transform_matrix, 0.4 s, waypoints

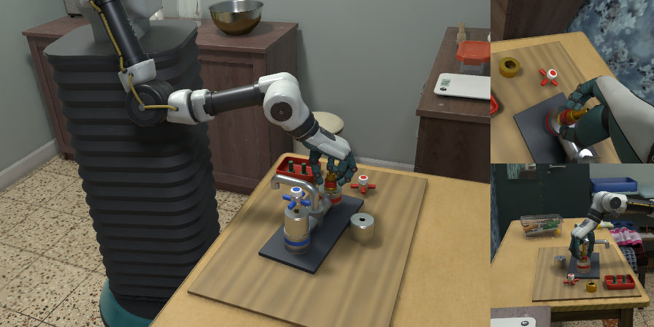R 522 -300 88, -1 -1 -100, 99 16 -1, 29, tips 15 24 125, 24 68 125, 6 69 126, -10 43 56, -22 42 51. Base. Camera 512 -1253 682, -16 85 -50, 99 15 -7
matrix: -0.156 0.988 -0.007 0.522 0.988 0.156 -0.006 -0.300 -0.004 -0.008 -1.000 0.088; gripper: 0.029; thumb: 0.015 0.024 0.125; index: 0.024 0.068 0.125; middle: 0.006 0.069 0.126; ring: -0.010 0.043 0.056; little: -0.022 0.042 0.051
base: 0.000 0.000 0.000

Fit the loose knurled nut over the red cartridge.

matrix: -0.383 0.924 -0.006 0.529 0.924 0.383 -0.007 -0.267 -0.004 -0.008 -1.000 0.129; gripper: 0.046; thumb: 0.015 0.016 0.125; index: 0.024 0.077 0.125; middle: 0.006 0.077 0.125; ring: -0.010 0.042 0.063; little: -0.022 0.041 0.057
